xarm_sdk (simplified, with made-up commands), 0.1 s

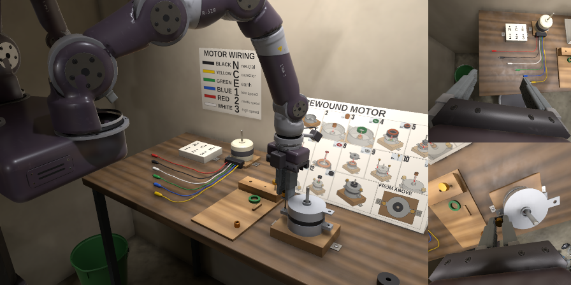R 441 -388 113, -2 1 -100, -22 -98 -1, 17. L 402 256 293, 48 -11 -87, -22 -98 1, 94. Base. Camera -279 -745 571, 72 58 -37, 61 -79 -5
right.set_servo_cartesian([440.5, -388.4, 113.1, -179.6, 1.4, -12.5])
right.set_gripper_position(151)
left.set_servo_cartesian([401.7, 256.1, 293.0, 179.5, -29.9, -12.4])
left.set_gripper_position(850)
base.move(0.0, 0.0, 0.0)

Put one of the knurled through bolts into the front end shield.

right.set_servo_cartesian([441.3, -389.2, 112.1, -179.2, 0.6, 14.3])
right.set_gripper_position(286)
left.set_servo_cartesian([401.9, 256.2, 292.8, 179.5, -29.9, -12.4])
base.move(0.1, -0.1, 0.0)
